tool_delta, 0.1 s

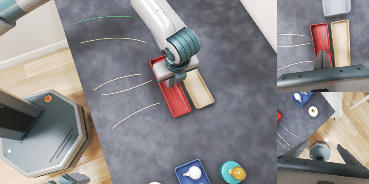R -178 507 -100, 0 100 0, -50 0 -86, 128. L 90 710 269, 0 100 0, 93 0 36, 1. Camera 743, -4 95 32, 100 4 0

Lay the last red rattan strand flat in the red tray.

R500500500500500500500 L500500512500500500499
